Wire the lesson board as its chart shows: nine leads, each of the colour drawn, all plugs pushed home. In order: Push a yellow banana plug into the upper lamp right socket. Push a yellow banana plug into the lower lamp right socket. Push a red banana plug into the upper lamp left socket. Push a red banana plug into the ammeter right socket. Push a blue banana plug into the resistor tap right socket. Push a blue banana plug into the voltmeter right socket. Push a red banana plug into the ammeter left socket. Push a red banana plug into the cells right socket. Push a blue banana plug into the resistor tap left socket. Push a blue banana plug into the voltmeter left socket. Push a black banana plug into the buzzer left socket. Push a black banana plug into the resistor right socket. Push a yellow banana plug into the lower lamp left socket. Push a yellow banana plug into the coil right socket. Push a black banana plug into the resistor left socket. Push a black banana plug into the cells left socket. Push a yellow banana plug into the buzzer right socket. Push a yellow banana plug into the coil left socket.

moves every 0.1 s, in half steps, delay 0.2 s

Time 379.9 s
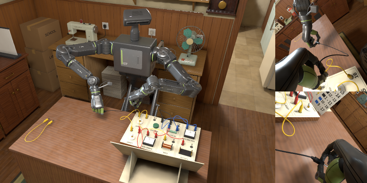C535 R452742533508600505525503403001t517534606i519557607m507544563r490542556l478542551e384662594 L510721525500600500597500476000t513464623i518444626m506455563r490458556l478458551e598697543

R583448470519494476500e544474454 L624498480502520501500
R590464469521494472500e546496450 L624498480502522501500
R593478466522494470500 L622500479501522498500
R596490465524496471500 L622502479499520497500
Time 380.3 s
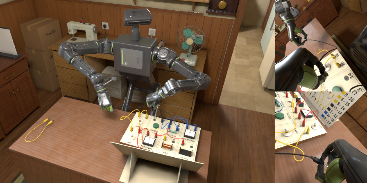C535 R471731527525595520531512406001t517534606i519557607m507544563r490542556l478542551e393656584 L538721520499600500592501461000t512464623i518444626m506455563r490458556l478458551e613690555

R598498466524496469500 L624502480501520498500
R597502468524494469500 L619508482501520498500
R597504468524494471500 L607520483501518498500
R594500469521496472500e577566459 L572546490501512498500
